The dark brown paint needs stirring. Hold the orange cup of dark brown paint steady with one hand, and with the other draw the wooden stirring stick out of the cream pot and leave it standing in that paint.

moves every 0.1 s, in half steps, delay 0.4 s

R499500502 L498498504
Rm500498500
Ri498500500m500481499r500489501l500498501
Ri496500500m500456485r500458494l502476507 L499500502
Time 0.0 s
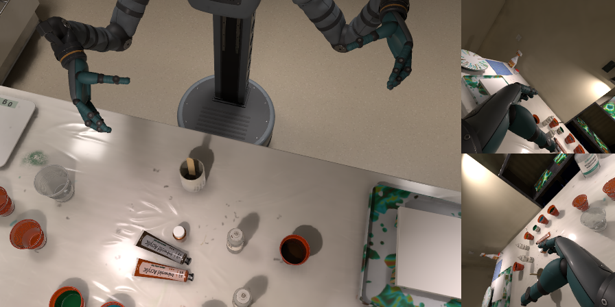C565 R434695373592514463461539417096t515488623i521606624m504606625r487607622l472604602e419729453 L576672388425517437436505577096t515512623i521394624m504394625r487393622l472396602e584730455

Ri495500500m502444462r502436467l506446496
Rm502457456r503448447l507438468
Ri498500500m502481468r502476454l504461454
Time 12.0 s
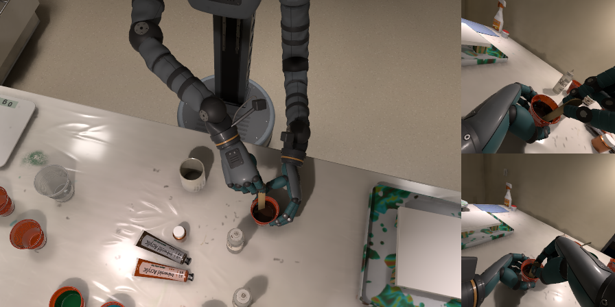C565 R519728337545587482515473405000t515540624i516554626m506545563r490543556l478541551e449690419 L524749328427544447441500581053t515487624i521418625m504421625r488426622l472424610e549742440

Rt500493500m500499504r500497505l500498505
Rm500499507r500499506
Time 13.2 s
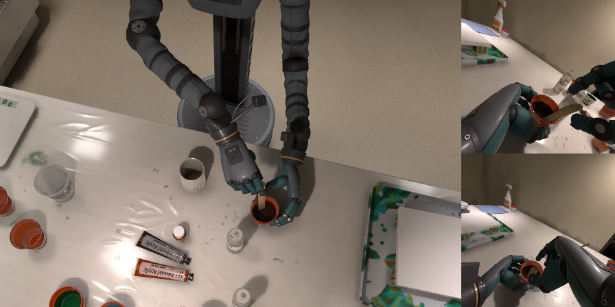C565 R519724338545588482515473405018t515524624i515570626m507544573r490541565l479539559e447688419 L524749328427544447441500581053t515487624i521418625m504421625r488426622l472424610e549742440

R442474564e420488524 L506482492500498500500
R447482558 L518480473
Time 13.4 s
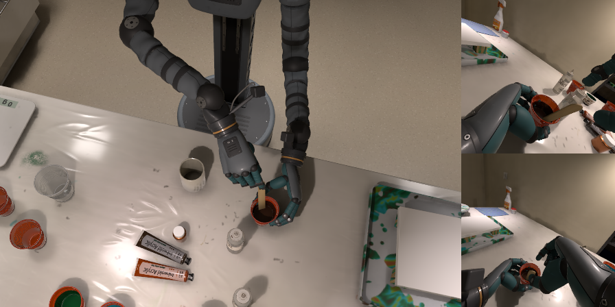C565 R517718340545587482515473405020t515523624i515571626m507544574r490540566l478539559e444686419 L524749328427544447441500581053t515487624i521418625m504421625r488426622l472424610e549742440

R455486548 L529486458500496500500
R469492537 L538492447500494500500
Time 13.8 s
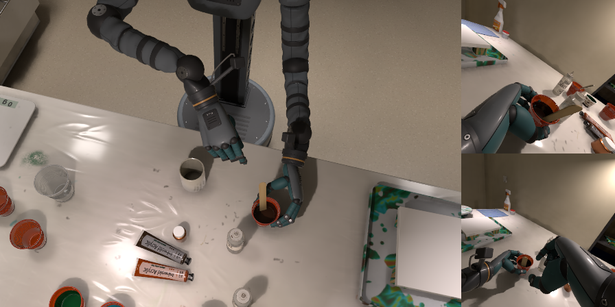C565 R505710353545587481514472405020t515523624i515571626m507544574r490540566l478539559e426681423 L525747326428544447441500580052t515487624i521418625m504421625r488426622l472424610e549742438

L541498441500494500500
L531504453498494499500
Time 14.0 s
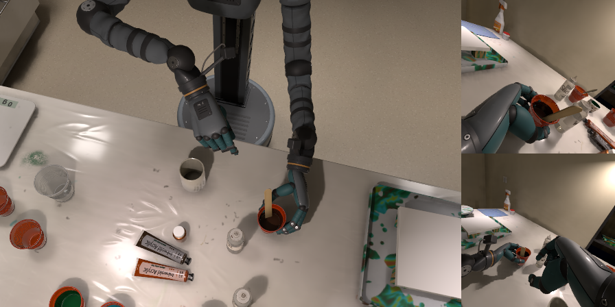C565 R501709358545587481514472405020t515523624i515571626m507544574r490540566l478539559e420681426 L528746321428544446439500580052t515487624i521418625m504421625r488426622l472424610e550739434

L523510466
L513514484500496500500
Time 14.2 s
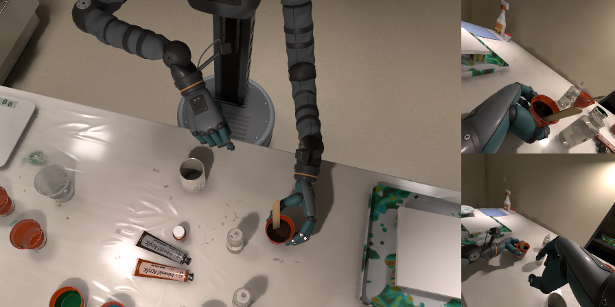C565 R499708359545587482515473405020t515523624i515571626m507544574r490540566l478539559e417681427 L533746313429544444438500578052t515487624i521419625m504421625r488426622l472424610e552735428

L506512496
R498498504 Lt501493500i500504500m500501500r500496500l500496500
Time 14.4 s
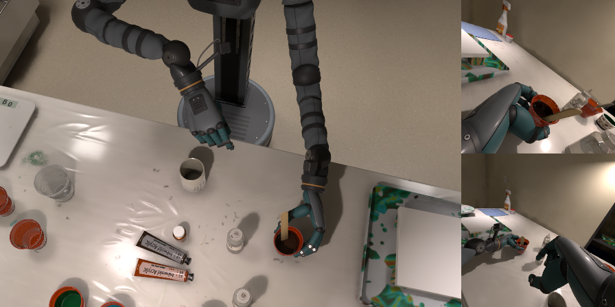C565 R499708359545587482515473405020t515523624i515571626m507544574r490540566l478539559e416681428 L538746307430544443436500577052t515487624i521419625m504421625r488426622l472424610e554731422

Lt500502500i500497500m500495500r500492500l501492501
Lt500507500i500494500m500491500r500486500l500486499
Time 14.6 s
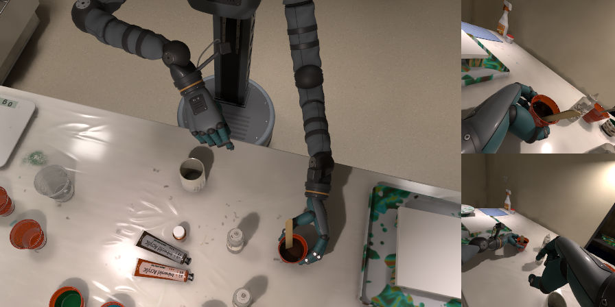C565 R499708359545587482515473405020t515523624i515571626m507544574r490540566l478539559e416681428 L540748303431543442436500576052t515487624i521419625m504421625r488426622l472424610e554727418

Lt499507500i500493500m500491500l500490499
Lt500506500
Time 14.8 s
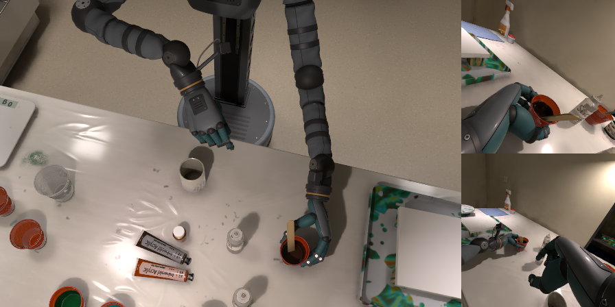C565 R499708360545587482515473405020t515523624i515571626m507544574r490540566l478539559e416681428 L541749303432543441435500576052t515487624i521419626m504421625r488426622l472424610e554726417

Li500498500m500498500l500498499
Lt500501500
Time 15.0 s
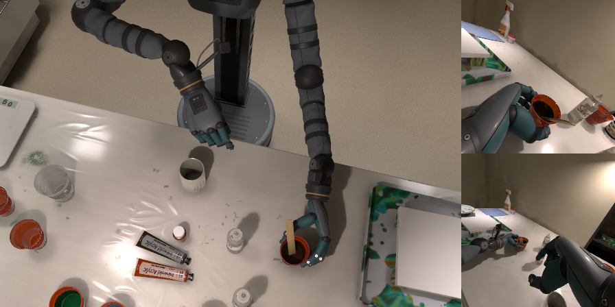C565 R499708360545587482515473405020t515523624i515571626m507544574r490540566l478539559e416681428 L541749303432544441435500576056t515488624i521417626m504419625r488420622l473418610e554726417

L499496506t500503500i500497500m500497500r500496500l500496499
L508492512t500508500i500492500m500491500r500491500l500493498
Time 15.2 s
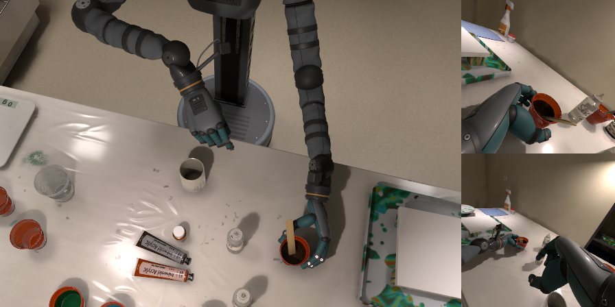C565 R499708359545588482515473405020t515523624i515571626m507544574r490540566l478539559e416681428 L540750303432544441435500576066t515493624i521412626m504412625r488412622l472410609e554726417

L517484521t500508500
L533474534l499493497
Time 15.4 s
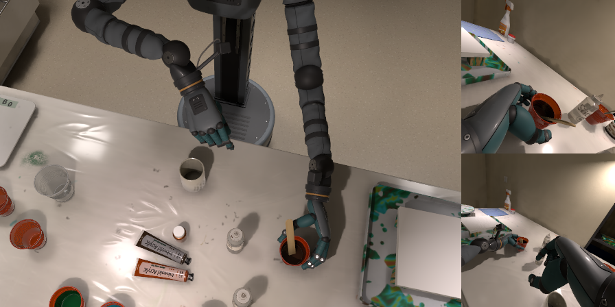C565 R499708360545587482515473405020t515523624i515571626m507544574r490540566l478539559e416681428 L540749303432544441435500576069t515495624i521411626m504411625r488412622l473411609e554726417

L548466545r500498500
L562458557
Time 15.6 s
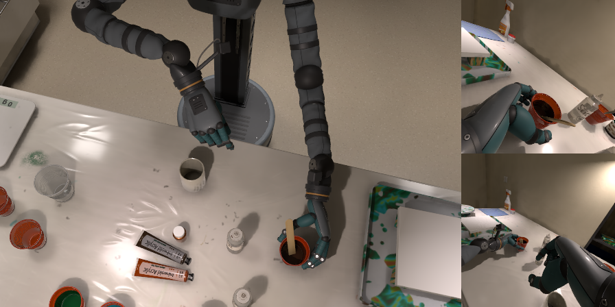C565 R499708360545587482515473405020t515523624i515571626m507544574r490540566l478539559e416681428 L541749303432544441435500576071t515496624i521410626m504410626r488410622l473411609e554726417

L567454562
L554460552
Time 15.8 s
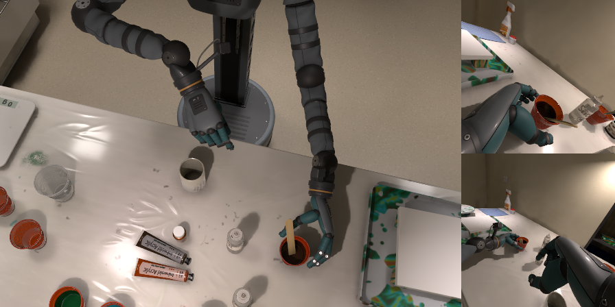C565 R499708359545587482515473405020t515523624i515571626m507544574r490540566l478539559e416681428 L543747305432544441435500576084t515503624i521404626m504403626r488403622l473406607e556727419

L536472537
L518486519
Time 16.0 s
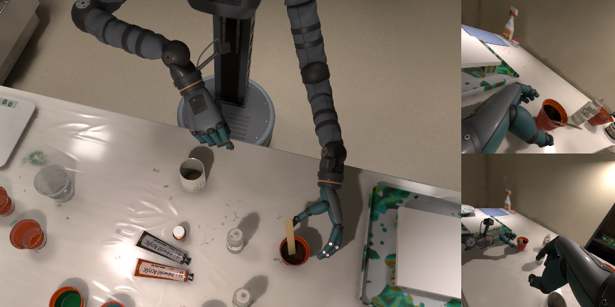C565 R499708360545587482515473405020t515523624i515571626m507544574r490540566l478539559e416681428 L550744311432544441434500576086t515504624i521403626m504403625r488402622l472402606e560730423

L504494506
hold
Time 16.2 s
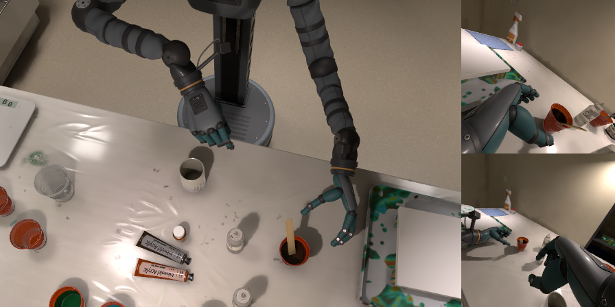C565 R499708360545587482515473405020t515523624i515571626m507544574r490540566l478539559e416681428 L557739317432544441434500575086t515504624i521403626m504403625r488402622l472402606e566731429

hold
hold
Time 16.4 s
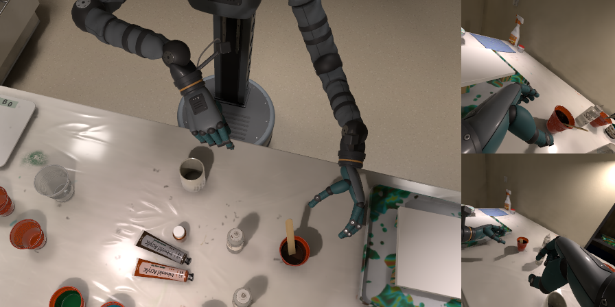C565 R499708360545587482515473405020t515523624i515571626m507544574r490540566l478539559e416681428 L561736320432544441435500576086t515504624i521403626m504403625r488402622l472402606e570731433

hold
hold
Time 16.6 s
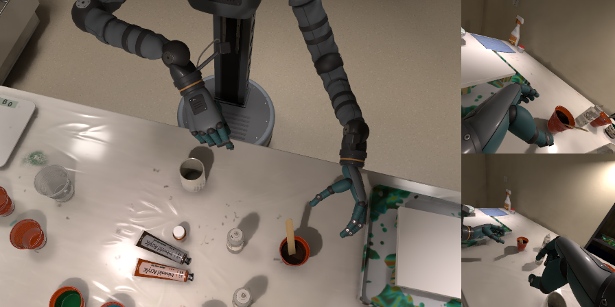C565 R499708360545587482515473405020t515523624i515571626m507544574r490540566l478539559e416681428 L561736320432544441435500576086t515504624i521403626m504403625r488402622l472402606e571731433

hold
hold
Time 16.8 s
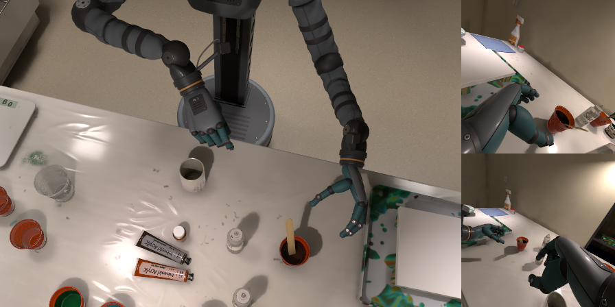C565 R499708360545587482515473405020t515523624i515571626m507544574r490540566l478539559e416681428 L561736320432544441435500576086t515504624i521403626m504403625r488402622l472402606e571731433

hold
hold
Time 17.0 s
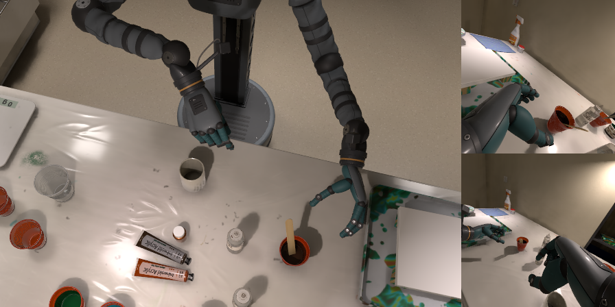C565 R499708360545587482515473405020t515523624i515571626m507544574r490540566l478539559e416681428 L561736320432544441435500576086t515504624i521403626m504403625r488402622l472402606e571731433

hold
hold
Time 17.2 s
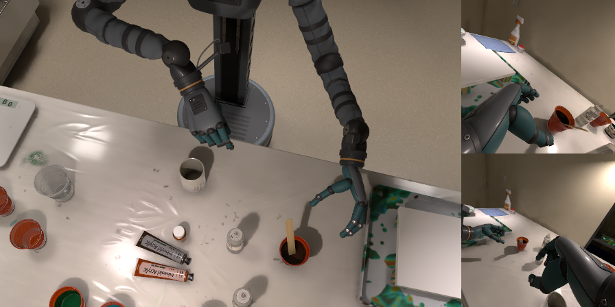C565 R499708360545587482515473405020t515523624i515571626m507544574r490540566l478539559e416681428 L561736320432544441435500576086t515504624i521403626m504403625r488402622l472402606e571731433

hold
hold
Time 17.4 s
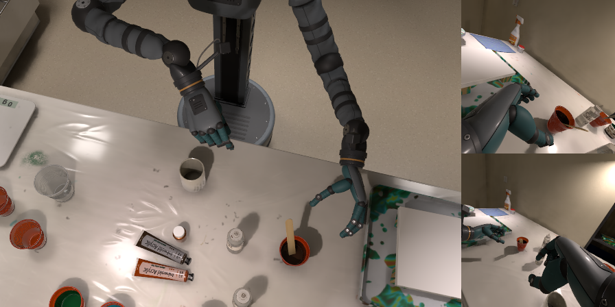C565 R499708360545587482515473405020t515523624i515571626m507544574r490540566l478539559e416681428 L561736320432544441435500576086t515504624i521403626m504403625r488402622l472402606e571731433

hold
hold
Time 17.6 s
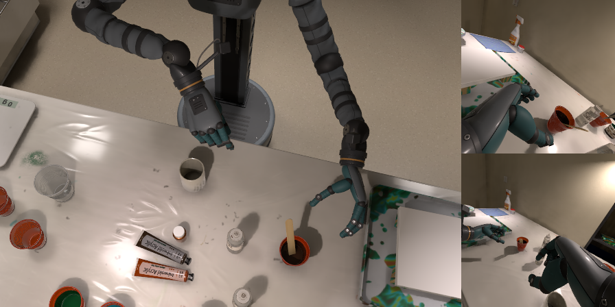C565 R499708360545587482515473405020t515523624i515571626m507544574r490540566l478539559e416681428 L561736320432544441435500576086t515504624i521403626m504403625r488402622l472402606e571731433

hold
hold
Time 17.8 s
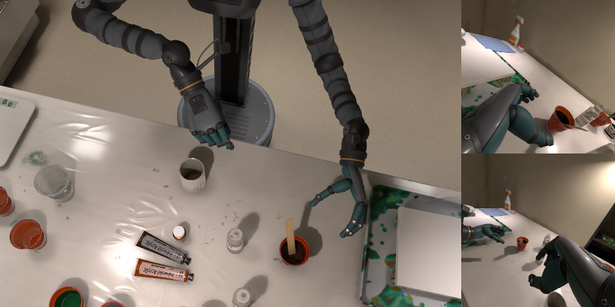C565 R499708360545587482515473405020t515523624i515571626m507544574r490540566l478539559e416681428 L561736320432544441435500576086t515504624i521403626m504403625r488402622l472402606e571731433

hold
hold
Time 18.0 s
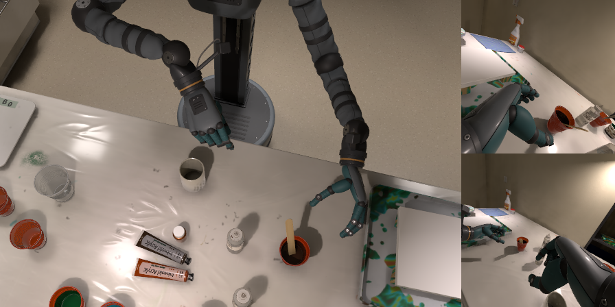C565 R499708360545587482515473405020t515523624i515571626m507544574r490540566l478539559e416681428 L561736320432544441435500576086t515504624i521403626m504403625r488402622l472402606e571731433

done
